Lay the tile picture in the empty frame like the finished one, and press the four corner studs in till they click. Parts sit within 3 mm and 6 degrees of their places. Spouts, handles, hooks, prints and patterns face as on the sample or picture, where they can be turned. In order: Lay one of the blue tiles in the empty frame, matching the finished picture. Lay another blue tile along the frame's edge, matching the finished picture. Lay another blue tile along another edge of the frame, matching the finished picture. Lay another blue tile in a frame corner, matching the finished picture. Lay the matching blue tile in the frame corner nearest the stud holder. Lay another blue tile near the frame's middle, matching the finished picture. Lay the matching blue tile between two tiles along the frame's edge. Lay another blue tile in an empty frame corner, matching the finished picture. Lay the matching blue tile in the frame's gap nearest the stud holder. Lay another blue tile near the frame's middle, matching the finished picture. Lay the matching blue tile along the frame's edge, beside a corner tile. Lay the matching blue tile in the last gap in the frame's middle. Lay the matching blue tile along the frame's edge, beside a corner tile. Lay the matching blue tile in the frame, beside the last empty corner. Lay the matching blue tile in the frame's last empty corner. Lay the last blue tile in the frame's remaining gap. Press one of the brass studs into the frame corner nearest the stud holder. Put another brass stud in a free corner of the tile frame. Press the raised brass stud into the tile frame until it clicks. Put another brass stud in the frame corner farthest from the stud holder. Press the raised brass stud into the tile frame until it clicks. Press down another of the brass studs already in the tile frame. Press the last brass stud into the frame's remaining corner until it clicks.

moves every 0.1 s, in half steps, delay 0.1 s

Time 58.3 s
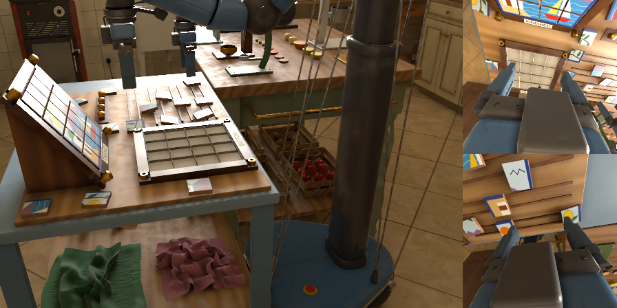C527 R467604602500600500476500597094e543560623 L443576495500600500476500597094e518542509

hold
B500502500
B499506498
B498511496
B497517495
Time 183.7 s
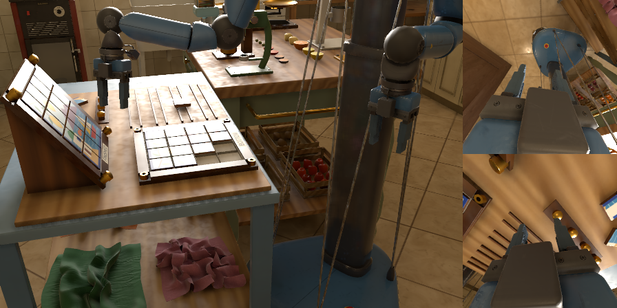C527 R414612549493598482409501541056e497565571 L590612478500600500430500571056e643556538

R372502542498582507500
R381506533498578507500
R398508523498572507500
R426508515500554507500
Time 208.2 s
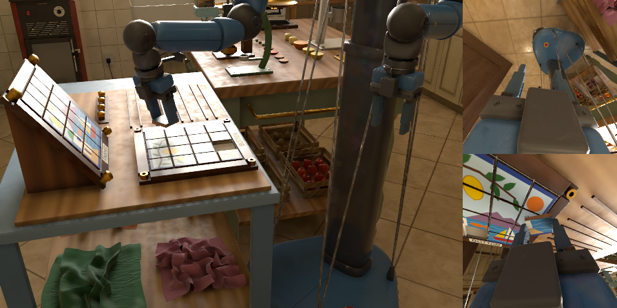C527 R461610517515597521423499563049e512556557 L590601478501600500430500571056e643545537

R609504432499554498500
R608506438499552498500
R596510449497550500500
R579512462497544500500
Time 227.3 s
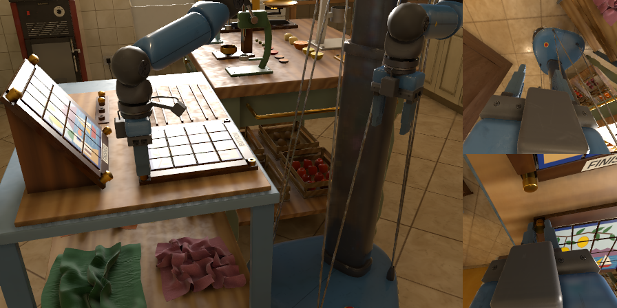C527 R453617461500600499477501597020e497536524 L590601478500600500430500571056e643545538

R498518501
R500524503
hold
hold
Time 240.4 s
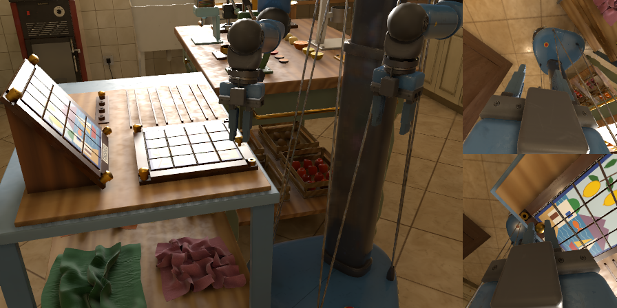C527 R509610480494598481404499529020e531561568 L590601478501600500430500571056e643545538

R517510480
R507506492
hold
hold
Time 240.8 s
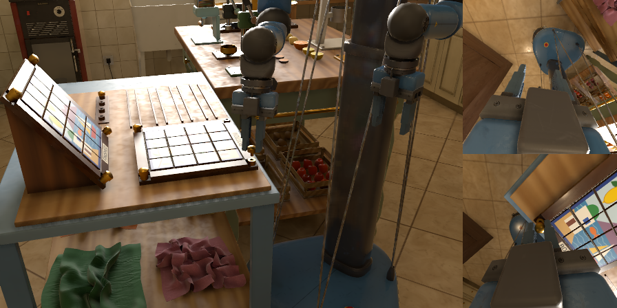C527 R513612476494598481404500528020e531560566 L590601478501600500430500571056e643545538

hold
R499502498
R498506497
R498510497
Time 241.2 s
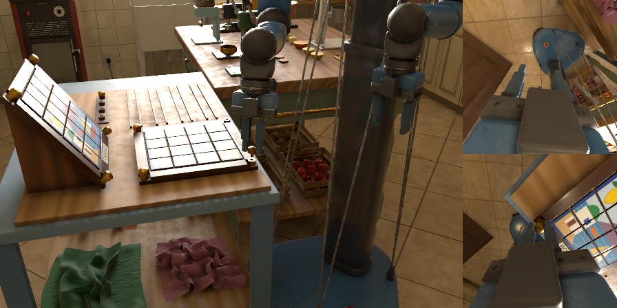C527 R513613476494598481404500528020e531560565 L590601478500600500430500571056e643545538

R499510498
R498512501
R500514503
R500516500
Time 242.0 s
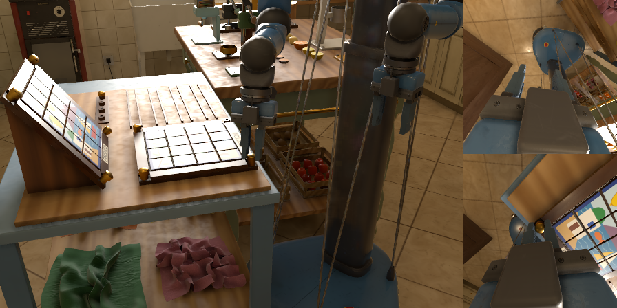C527 R512617475494598480404500528020e531560565 L590600478500600500430500571056e643545538

hold
hold
R500504503
R500500503
hold
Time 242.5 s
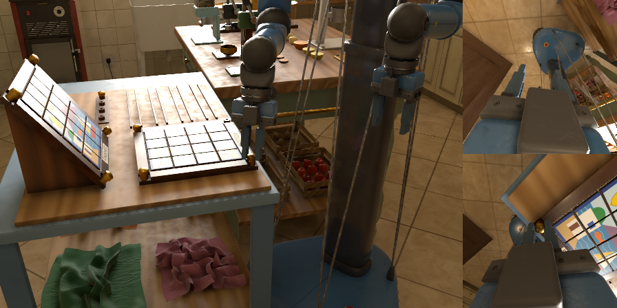C527 R512617475494598480404500528020e531560566 L590601478500600500430500571056e643545538

R500500500
hold
hold
R500500500500500500512
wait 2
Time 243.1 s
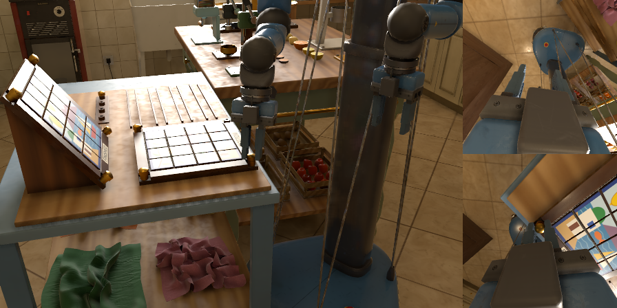C527 R512617475494598480404500528020e531560566 L590601478500600500430500571056e643545538

hold
hold
hold
R500498500503500498500
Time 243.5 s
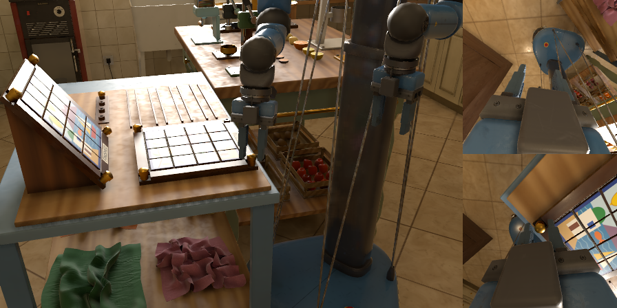C527 R512617475494598480404500529032e531560566 L590601478501600500430500571056e643545538

R500494500508500497500
R500490500515500497500
R500486500521500495500
R500484500522500493500
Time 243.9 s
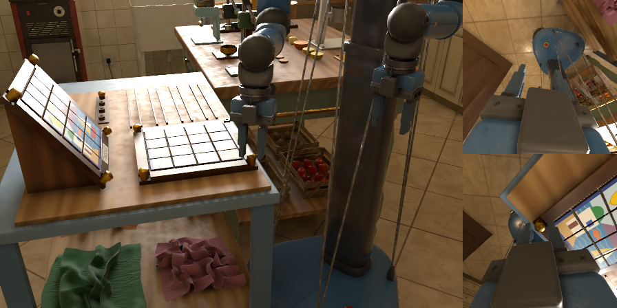C527 R512615476496599488404500528032e530560562 L590601478500600500430500571056e643545538

R500488500518500494500
R501492502512500496500
R501496502
hold
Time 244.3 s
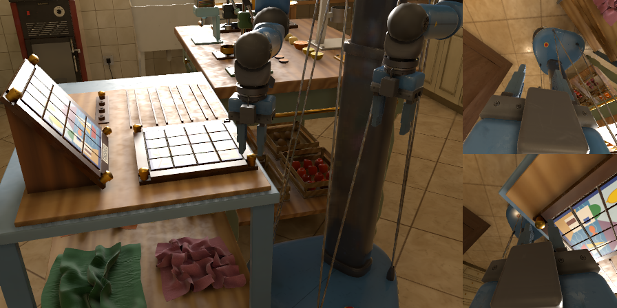C527 R512613476500600500404500528032e529558554 L590601478501600500430500571056e643545538

hold
R500500500500500500468
hold
hold
hold
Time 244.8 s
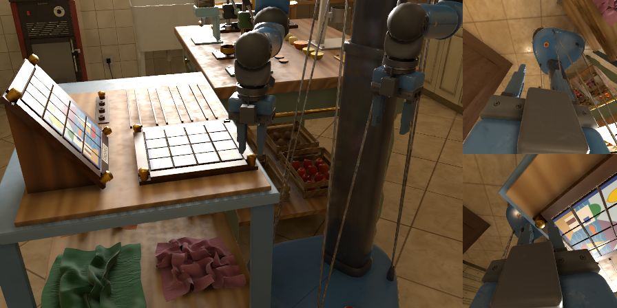C527 R512613476500600500404500528027e528558554 L590601478501600500430500571056e643545538

hold
hold
R500502500
R500506500
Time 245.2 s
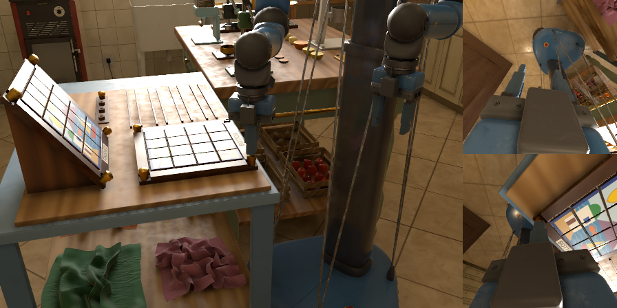C527 R512613476500600500404500528000e528558554 L590601478501600500430500571056e643545538

R500510500
R500514500
R501516502
R501524502
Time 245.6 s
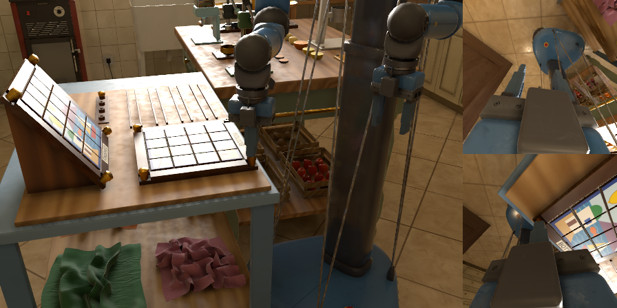C527 R512614475500600500404500528000e528558554 L590600478500600500430500571056e643545538

R500528500
R500532500
hold
R501534502
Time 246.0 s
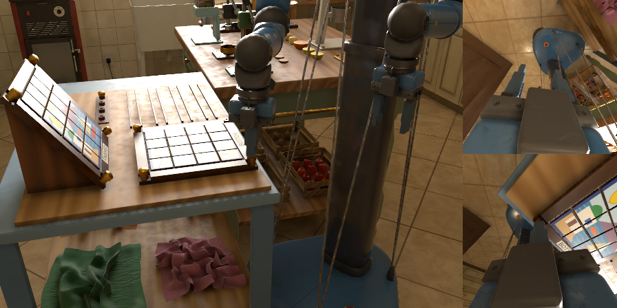C527 R512615476500600499404500529000e528558553 L591600479500600500430500571056e643544538

R501526502
R501514502
R501502502
R501490502
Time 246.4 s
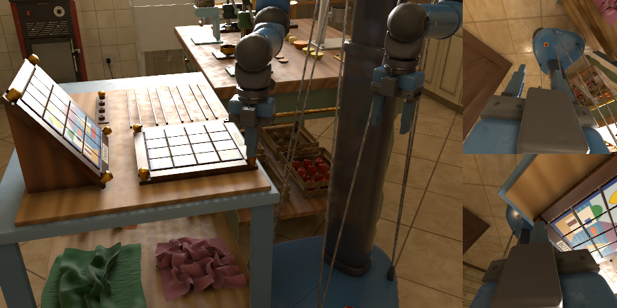C527 R512615476500600500404500528000e528558554 L590601479500600500430500571056e643545538

R500484500
hold
hold
R501500502
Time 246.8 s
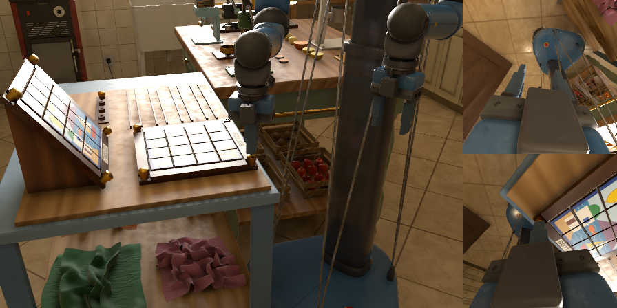C527 R512612475500600500404500528000e528558554 L590600478500600500430500571056e643545538

hold
R500500500500500500532
hold
R500500500
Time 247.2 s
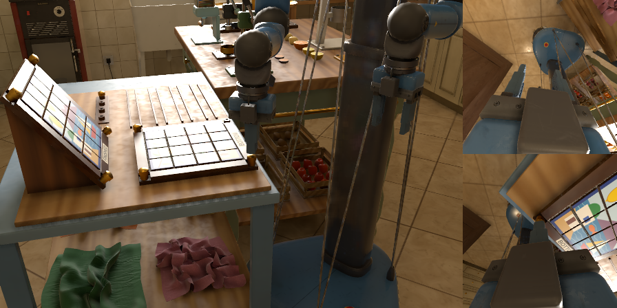C527 R513613476500600500404500528000e529558554 L590600478501600500430500571056e643545538

hold
hold
hold
hold
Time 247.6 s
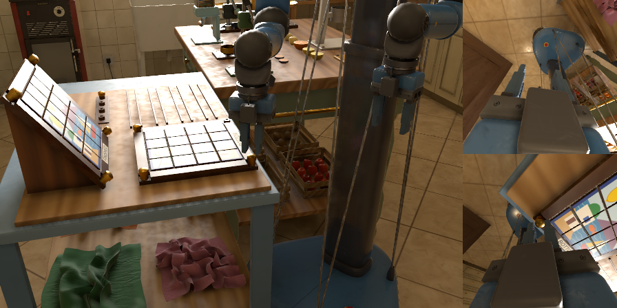C527 R513612476500600500404500528032e529558554 L590600478500600500430500571056e643545538

hold
R500504500
R500512500
R500518500
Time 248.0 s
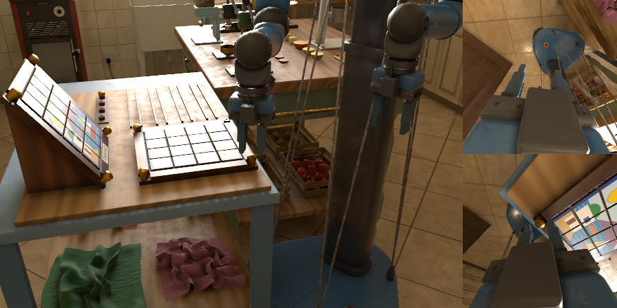C527 R513613476500600500404500528032e529558554 L590601478501600500430500571056e643545538

R500518500
R500516500
R500512500
R500506500
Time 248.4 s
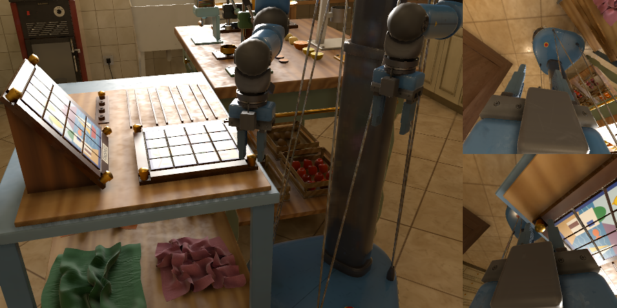C527 R512617476500600500404500528032e529558554 L590601478501600500430500571056e643545538

hold
hold
R500500500500498500468
hold
hold
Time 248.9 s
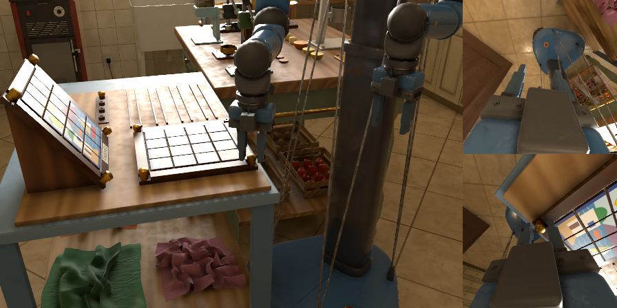C527 R512618476500600500404500528032e529558554 L590601478501600500430500571056e643545538

hold
hold
hold
hold
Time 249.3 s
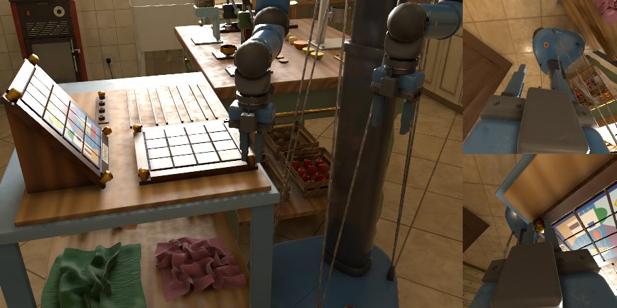C527 R513618476500600500404500528020e529558554 L590601478501600500430500571056e643545538

hold
hold
R500498500
R500496500
R500494500
hold
hold
R500494500500500500512
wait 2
R500496503
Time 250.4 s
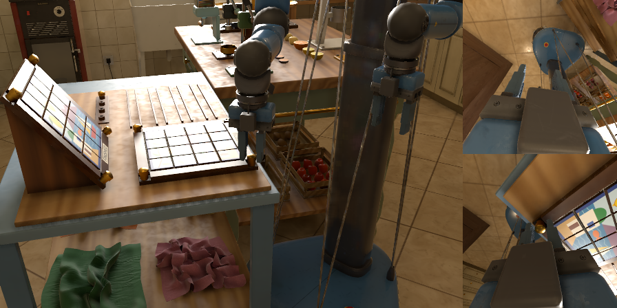C527 R512617475500600500404500528032e528558554 L590600478500600500430500571056e643545538

R500496503
R501490502
R500482500
R500476500
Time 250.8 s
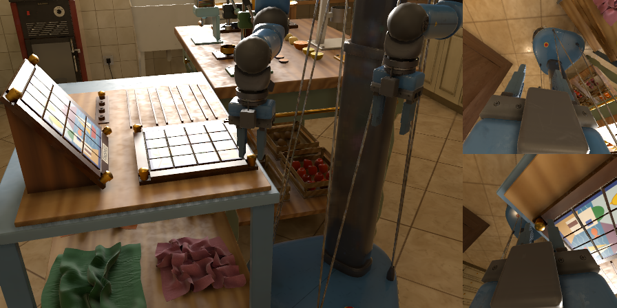C527 R512615476500600500404500528032e528558554 L590601478501600500430500571056e643545538

R497474500500502500500
R490478497500504500500
R471486494500510500500
R446494488500516500500
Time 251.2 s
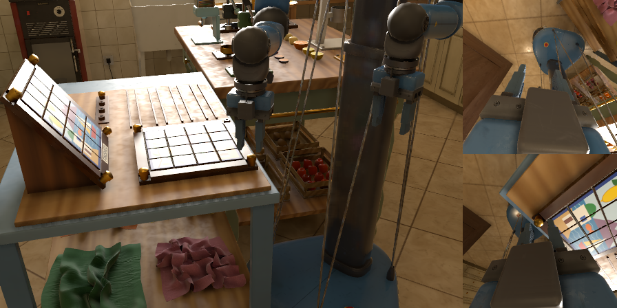C527 R509610475500600500405500531032e528558553 L590601478500600500430500571056e643545538

R419498481500522500500
R397500474500526500500
R384500471500528500500
R380500472501528502500
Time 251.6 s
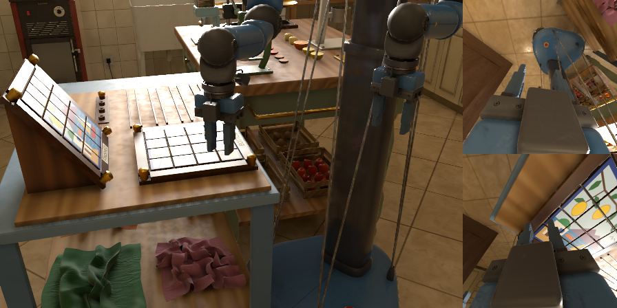C527 R492610471501600500411501546032e522555546 L590601478500600500430500571056e643545538

R381500473501526502500
R383502472498526501500
R394504474498526501500
R409506478498526501500
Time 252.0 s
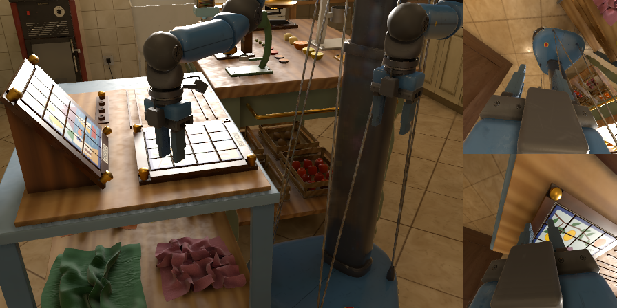C527 R463611464501600500424500565032e505544531 L590601478500600500430500571056e643545538

R437506485500520503500
R464504492501512502500
R485504496
hold
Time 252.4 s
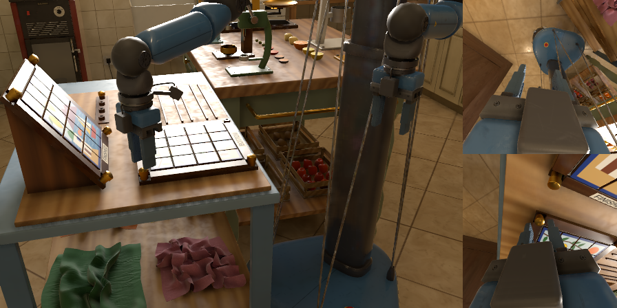C527 R453612462500600501432500573032e498537526 L590601478501600500430500571056e643545538

hold
hold
hold
R500508497498500501500
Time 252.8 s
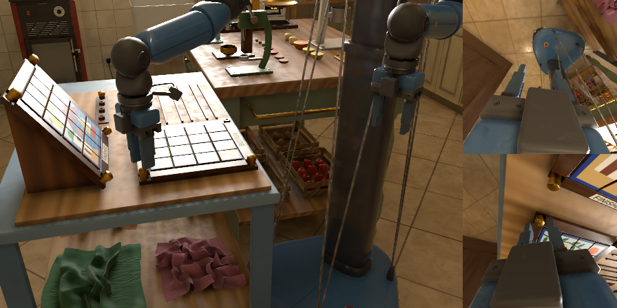C527 R453612462500600500431500573032e498537526 L590601478501600500430500571056e643545538

R499516496
R499518498
R499516498
R500514500
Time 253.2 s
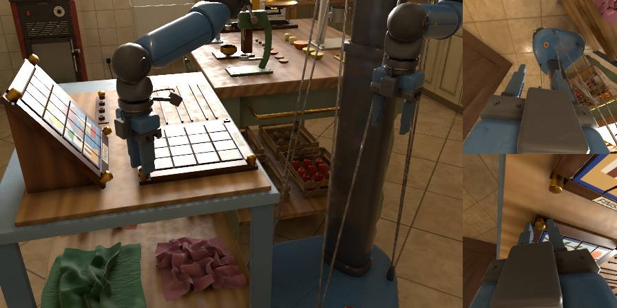C527 R453616461500600500431500573032e497536524 L590601478501600500430500571056e643545538

R500510500
hold
hold
hold
R501500502500500500468
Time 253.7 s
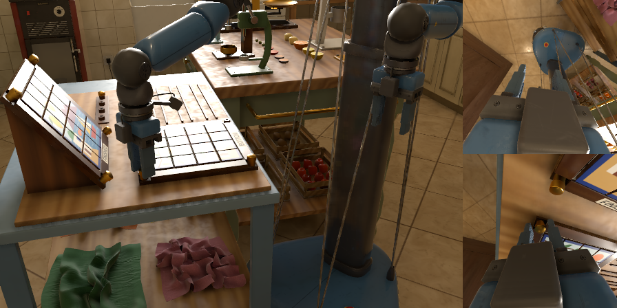C527 R453617461499600500431500573032e497535524 L590601478501600500430500571056e643545538

hold
R500500500
hold
hold
hold
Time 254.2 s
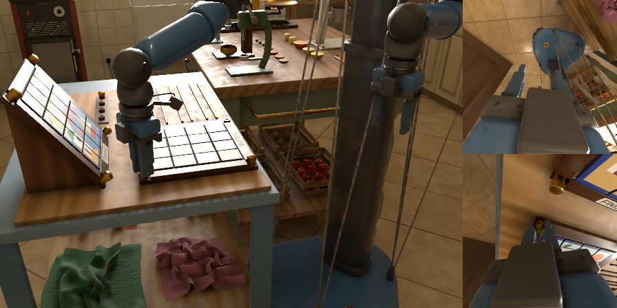C527 R453617461500600500431500573020e497535524 L590601478501600500430500571056e643545538

hold
hold
R500498500
R500496500
hold
R500494500
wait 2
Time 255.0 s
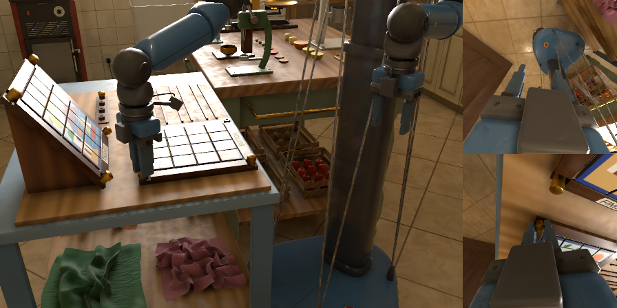C527 R453617461500600500431500573020e497536524 L590601478501600500430500571056e643545538

R500494500500500500512
hold
hold
hold
R501498502
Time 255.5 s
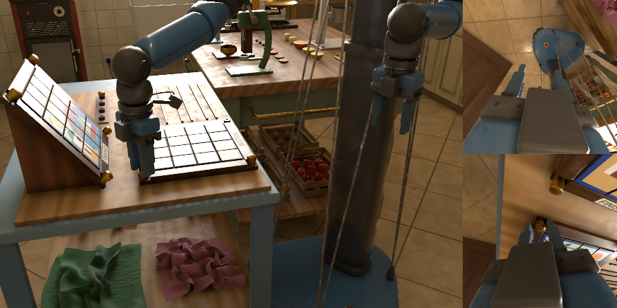C527 R453616461499600500432500573032e497536524 L590601478500600500430500571056e643545538

R500492500
R500486503
R500482510500502500500
R495482531500508500500
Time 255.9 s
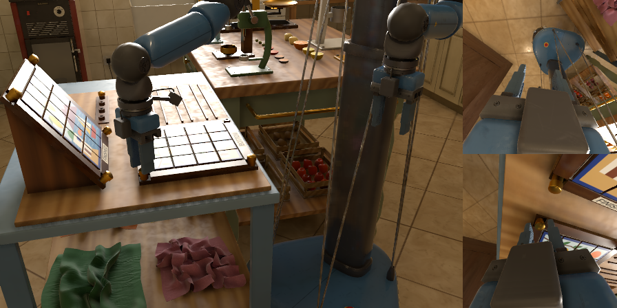C527 R453614462500600500432500573032e498537526 L590601478501600500430500571056e643545538

R487484557500514500500
R479490583500520500500
R472496603500524500500
R466500615500524500500
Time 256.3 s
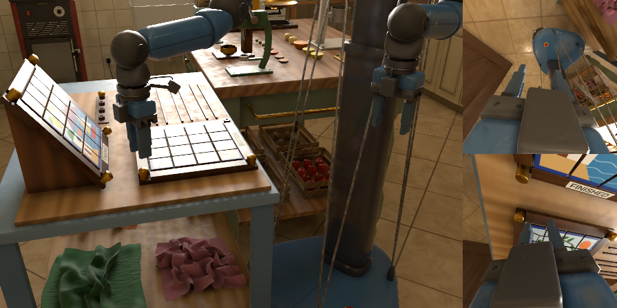C527 R449611475499600500441500581032e500544535 L590601478500600500430500571056e643545538

R463500619500524500500
R464500619502526499500
R462500617502526499500
R458500615500524500500
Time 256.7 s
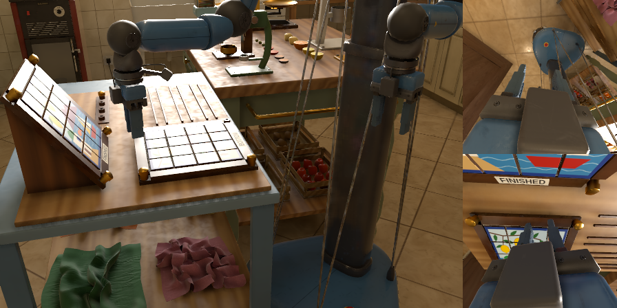C527 R441611502500600499458501591032e503552551 L590601478500600500430500571056e643545538

R457500614500524500500
R456500615503524500500
R453502614503524500500
R450500611501524502500
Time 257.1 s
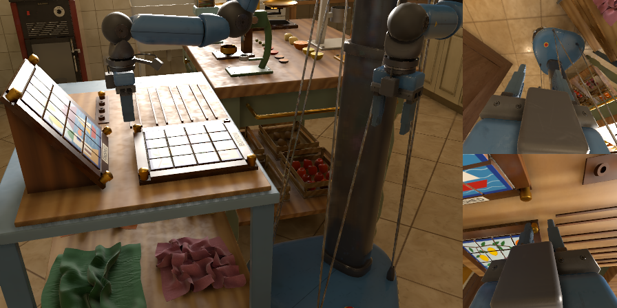C527 R430611530500600499477501597032e503555563 L590601478500600500430500571056e643545538

R449500612500526500500
R448498611502526499500
R445498610503524500500
R444500609501524502500
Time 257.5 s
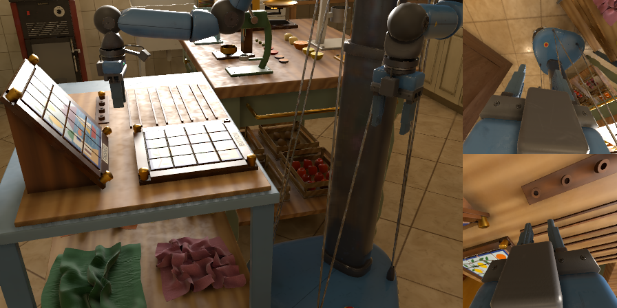C527 R420611552500600500494501600032e499554568 L590601478500600500430500571056e643545538

R442500607501524502500
R440500607502524499500
R438502605500524500500
R443502594501524502500
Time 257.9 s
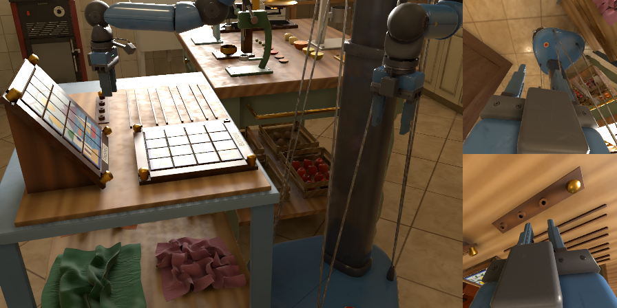C527 R405612579500600499515501599032e485547577 L590601478500600500430500571056e643545538

R451504578501522502500
R464504556501516502500
R481504531500510500500
R491502512
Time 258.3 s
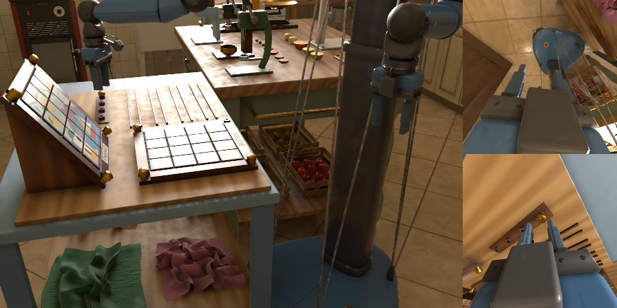C527 R398613592500600499528501596032e476540583 L590601478501600500430500571056e643545538

R497500502501502502500
hold
hold
hold
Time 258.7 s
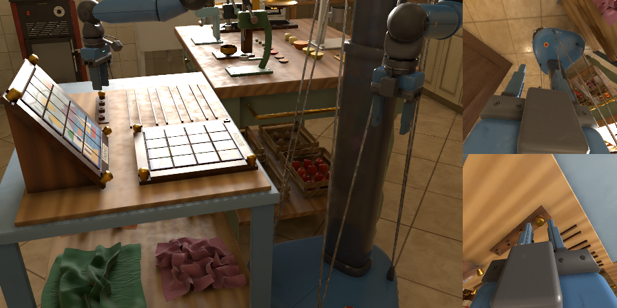C527 R397613592500600500529500596032e475540583 L590601478501600500430500571056e643545538

R499508498
R499518498502498499500
R499520498
R499520498
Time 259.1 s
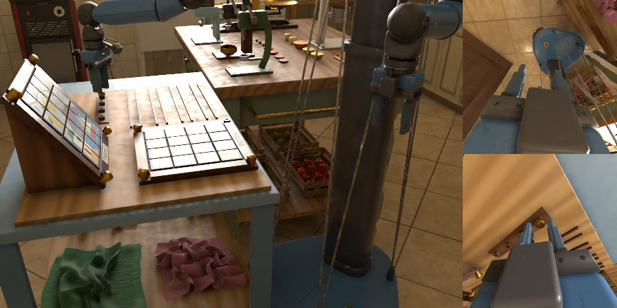C527 R397616592500600500528500596032e475539583 L590601478501600500430500571056e643545538

R500516500
R500510500
hold
hold
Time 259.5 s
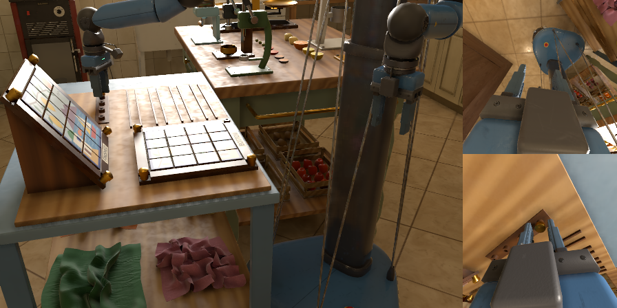C527 R397619592500600501528499596032e473538583 L590601478501600500430500571056e643545538

hold
R500500500500500500468
hold
hold
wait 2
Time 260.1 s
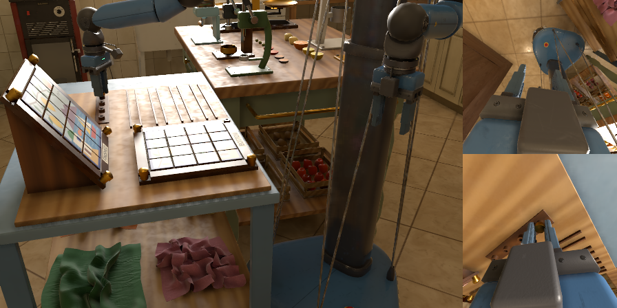C527 R397619592500600501528499596020e473538583 L590601478501600500430500571056e643545538

hold
R500494500
R500486500
R500474500
R500464500
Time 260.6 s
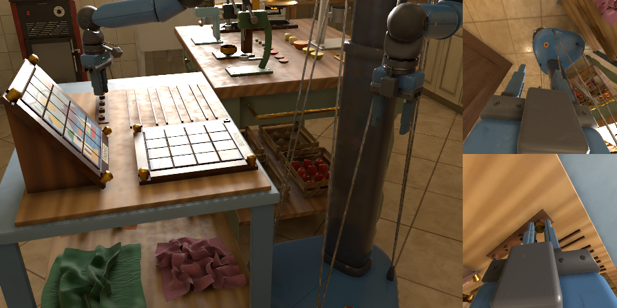C527 R397617592500600501528499596020e474539583 L590601478501600500430500571056e643545538

R504464499
R511472494
R527482485
R549492472
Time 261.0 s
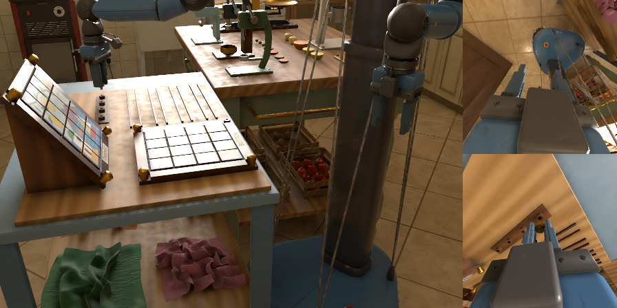C527 R398610591500600501528500596020e479543582 L590601478501600500430500571056e643545538

R574500458
R594500448
R606498442
R609500439
